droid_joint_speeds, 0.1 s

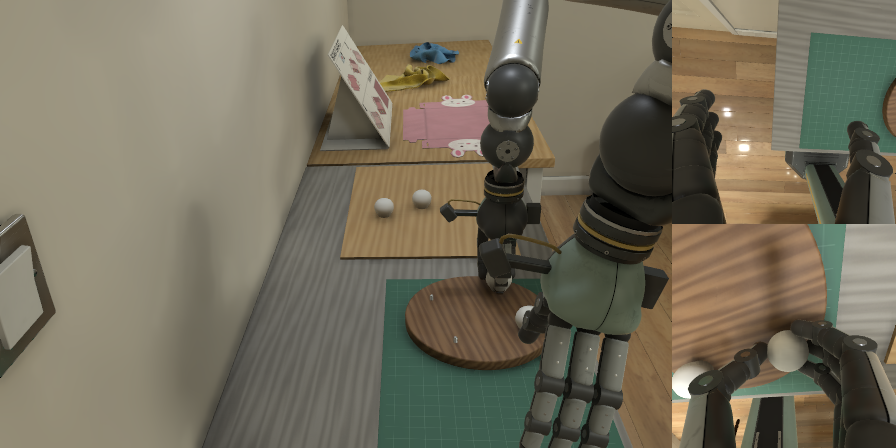R joints 104 23 -123 111 -60 2 -95, 462 -109 47, 1 0 -100, -1 -100 0, 35, tips 0 -24 144, 23 16 144, 0 29 147, -23 19 145. L joints 141 65 -135 125 -72 6 -125, 485 346 221, 26 -1 -97, 0 -100 1, 126, tips 0 76 145, 23 -74 147, 0 -74 147, -23 -74 147. Torso joints 720. Base. Camera 599 802 617, 12 -88 -45, -99 -10 -7

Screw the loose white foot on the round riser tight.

[-0.14, 0.08, 0.18, -0.06, -0.16, -0.02, 2.14, 0.84, 0.000, -0.018, 0.005, 0.000, 0.013, 0.003, 0.000, 0.017, 0.005, 0.000, 0.010, 0.007, 0.00, 0.00, 0.00, 0.00, 0.00, 0.00, -0.01, 0.00, 0.000, 0.000, 0.000, 0.000, 0.000, 0.000, 0.000, 0.000, 0.000, 0.000, 0.000, 0.000, 0.001, 0.000, 0.000, 0.00]
